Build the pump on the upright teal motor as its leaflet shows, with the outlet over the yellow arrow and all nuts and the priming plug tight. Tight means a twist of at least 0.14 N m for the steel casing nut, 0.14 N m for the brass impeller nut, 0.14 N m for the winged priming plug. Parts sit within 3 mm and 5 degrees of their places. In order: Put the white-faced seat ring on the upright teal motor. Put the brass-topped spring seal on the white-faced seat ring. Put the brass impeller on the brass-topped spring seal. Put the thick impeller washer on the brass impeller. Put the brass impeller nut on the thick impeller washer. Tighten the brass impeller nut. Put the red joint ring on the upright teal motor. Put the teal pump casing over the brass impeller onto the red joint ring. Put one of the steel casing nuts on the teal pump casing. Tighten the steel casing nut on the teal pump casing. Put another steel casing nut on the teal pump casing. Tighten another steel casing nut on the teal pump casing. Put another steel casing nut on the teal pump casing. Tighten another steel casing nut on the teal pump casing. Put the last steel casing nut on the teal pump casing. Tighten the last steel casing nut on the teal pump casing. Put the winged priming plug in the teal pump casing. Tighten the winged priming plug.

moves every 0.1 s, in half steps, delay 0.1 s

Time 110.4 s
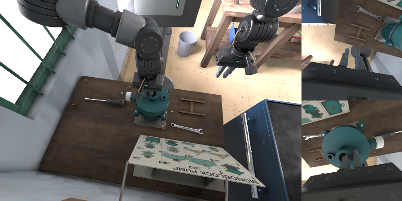C564 R499643326500600500401500515012e444547335 L574625340500600501401500512019e630536357

hold
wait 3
R502500502500500500515
R502500502500500500508
hold
hold
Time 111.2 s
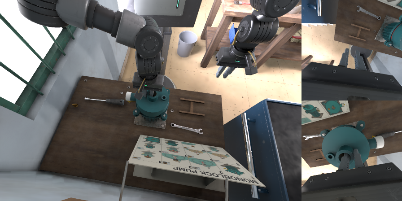C564 R499643326500600500401500515023e445547335 L574624340500600500401500512019e630536357

R498500500
R498500500
R498490500
R500472502
R500460500
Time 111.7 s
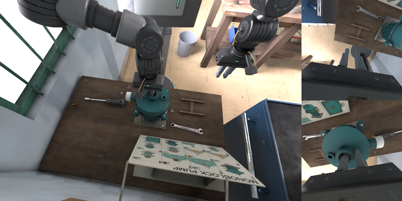C564 R499643326500600500401500515020e444547335 L574625340500600501401500512019e630536357

R500458502
R500470500
R500484500
hold
hold
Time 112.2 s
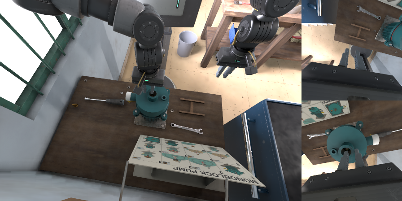C564 R499635326500600500401500515020e443541337 L575624340500600500401500512019e630536357

hold
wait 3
R500500498
hold
hold
hold
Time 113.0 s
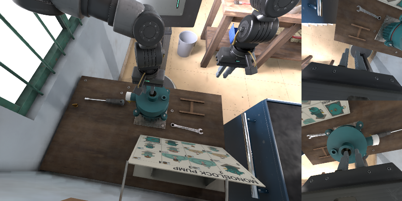C564 R499635326500600500401500515020e443542337 L575624340500600500401500512019e630536357

R479492513504492498507
R459486526510482499500
R430492540514470499500
R411506551516462501500
R399524557516458501500e423504512
R399534557516458503500
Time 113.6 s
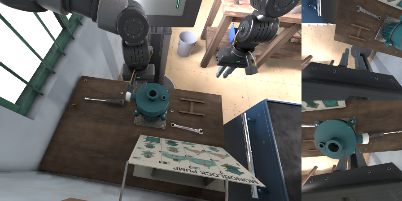C564 R488634333500600508400500498027e432541338 L575624340500600500401499512019e630536357

R403546553514458503500
R407556553512460505500
R407562549510460505500
R405564551512462505500
R407562549512462505500
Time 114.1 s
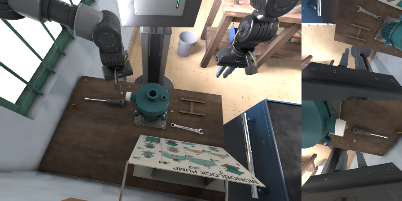C564 R465645346493598517407500464027e417547340 L575624340500600500401499511019e630536357

R405562551514462509500
R405562551513460511500e478542499
R405562551517460513500
R405560549519462517500
R403560549521462521500
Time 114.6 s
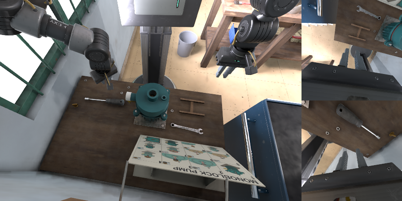C564 R442661357480595524423500436027e408557340 L574624340500600500401500512019e630536357

R401560549523460527500
R401558549522460531500
R405554547522462535500
R414546542520466535500e557584481
R434536531517474529500e555568485
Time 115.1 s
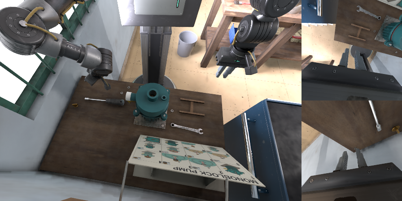C564 R419675369452582530447500415027e413575336 L574624340500600500401500512019e630536357

R453526522511482523500e540556492
R475514511505490512500e522534497
Re512514499
hold
hold
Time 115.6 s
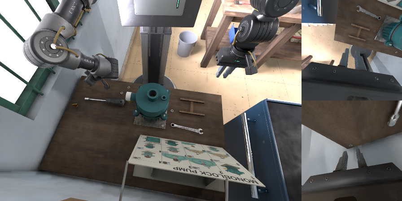C564 R408681374435571529460501409027e421586335 L574624340500600500401500512019e630536357

hold
R496494508495486490500
R489492515491472480500
R481508521491468476500e451508515
R473530519493474478500e434532529
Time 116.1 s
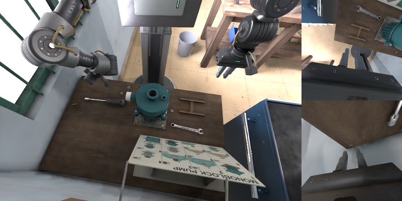C564 R408680375438575522467500405027e419585335 L575625340500600501401499512019e630536357

R469542514497484486500e436544533
R470542508e448540529
R476536505e467532522
R482528503e473522517
R490516503
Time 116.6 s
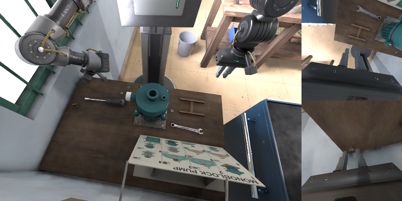C564 R401688378444582512480500402027e406593341 L574624340500600501401500512019e630536357

hold
hold
hold
R500500500500500500474
hold
hold
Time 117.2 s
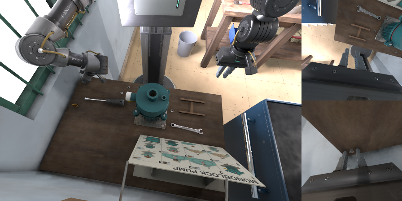C564 R400690378444582512480500402027e404594342 L575624340500600501401500512019e630536357

hold
hold
hold
hold
hold
R512480497
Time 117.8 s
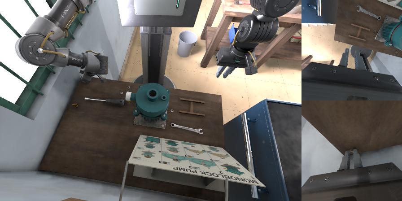C564 R400690378444582512479500402012e404594342 L575624340500600500401500512019e630536357

R526462493
R539448488498504500500e548452470
R543446484500512502500e552442471
R554444471500530502500e531418476
R564442457502548500500
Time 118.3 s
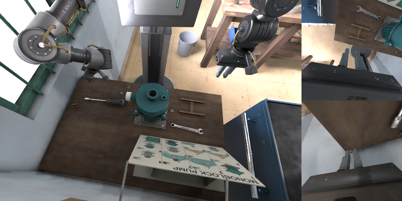C564 R407680376444582514475499403012e411587338 L575624340500600500401500512019e630536357

R573442446500562498500
R577442442500568498500
R581440440500570500500
R583440440500570500500
R585440438500570500500
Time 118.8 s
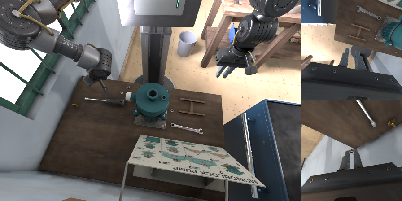C564 R425666363459582540430499428012e412567337 L574624340500600500401500512019e630536357

R583440438500568500500
R583440436500568500500
R583440436500568498500e514462503
R586440434500570498500e516460503
R586440432500568500500e510470503
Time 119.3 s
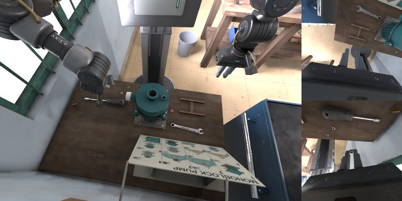C564 R445652348487582556403499477012e413558338 L574624340500600500401500512019e630536357

R586440430500570500500e498484504
R584442430500570498500
R586448428500572498500
R586460426500572500500
R588490424500572500500
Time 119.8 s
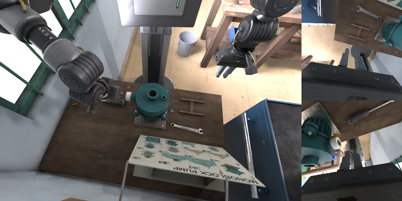C564 R466638331520582554406500535012e414554338 L574624340500600500401500512019e630536357

R588518422498572500500
R580542430498566498500
R567550437498556498500
R542550458498538500500
R525542477498522500500
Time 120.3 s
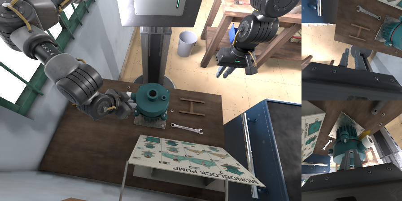C564 R485644314544582537436500577012e414567336 L575624340500600500401500512019e630536357

R510526493
R502512500
hold
hold
hold
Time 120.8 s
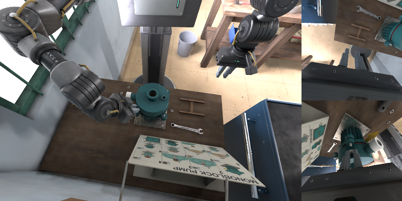C564 R486648313546582533441500581012e414572336 L574624340500600500401500512019e630536357

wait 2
R500502500
R498504500
R498508500502500500500
R498510500
R500512500
R500512500
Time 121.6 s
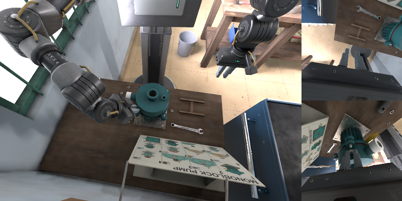C564 R486649313546582534441500581012e415573336 L574624340500600500401500512019e630536357

R500512502
R500512502
R500512500
R500500500
hold
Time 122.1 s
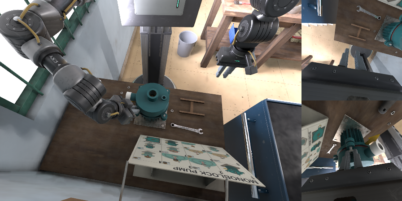C564 R486651313546582534441500581012e415574336 L574624340500600500401500512019e630536357

hold
hold
hold
hold
hold
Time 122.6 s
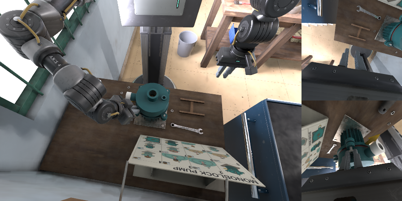C564 R486651313546582534441500581012e415574336 L575624340500600500401500512019e630536357

R500502500
hold
R502504502
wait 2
R498504502
R498504500
R496504500
R496502498
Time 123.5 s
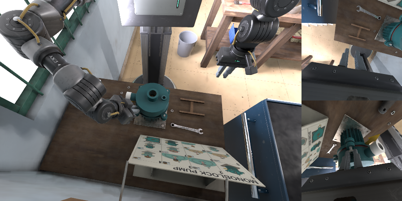C564 R486651313546582534441500581012e415574336 L575624340500600500401500512019e630536357

hold
R498504498
R502504498
R502504500
R504502500
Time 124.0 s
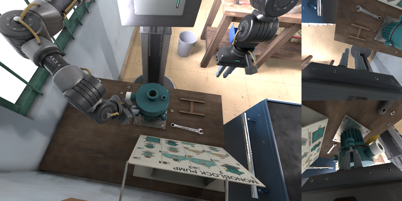C564 R486651313546582534441499581012e415574336 L574624340500600500401500512019e630536357

R504502502
hold
R500504502
hold
R498504500
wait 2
